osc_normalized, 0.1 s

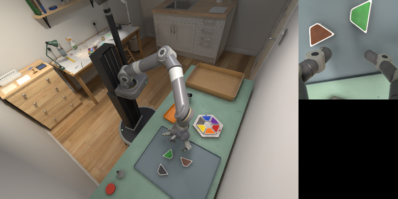R 604 -327 115, -1 -22 -97, -90 43 -9, 56, tips 0 -41 176, 30 119 162, 0 39 178, -30 123 159. Base. Camera 693 -658 987, -38 53 -76, 89 42 -15

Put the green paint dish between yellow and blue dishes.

[-0.073, -0.090, -0.046, -0.011, 0.048, -0.032, 0.26, 0.000, 0.000, 0.000, 0.000, 0.000, 0.000, 0.000, 0.000, 0.000, 0.000, 0.000, 0.000, 0.000, 0.000, 0.000]
